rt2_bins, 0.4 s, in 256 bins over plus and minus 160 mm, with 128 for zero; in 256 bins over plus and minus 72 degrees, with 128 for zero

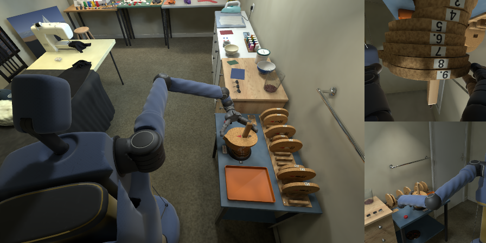R 267 -774 170, -100 9 -4, -9 -100 2, 152, tips 0 -110 164, 15 110 165, -15 103 169. Base. Camera -281 -339 1060, 63 -9 -77, -20 -98 -5

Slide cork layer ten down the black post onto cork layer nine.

0 138 128 134 128 127 128 0 128 124 125 128 133 126 128 137 123 128 128 128
